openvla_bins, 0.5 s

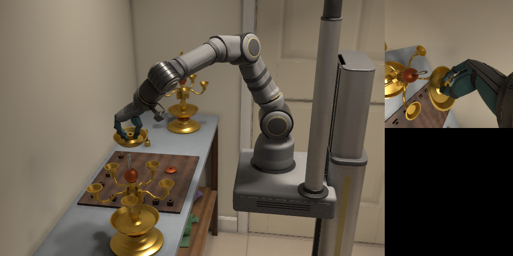R -173 21 1216, 3 73 68, -100 2 2, 11, tips 13 25 104, 19 48 104, 1 50 105. Base. Camera 857, -2 -91 -42

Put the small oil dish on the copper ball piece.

128 140 107 121 128 128 0 127 128 128 128 128 128 128 128 128 128 128 128
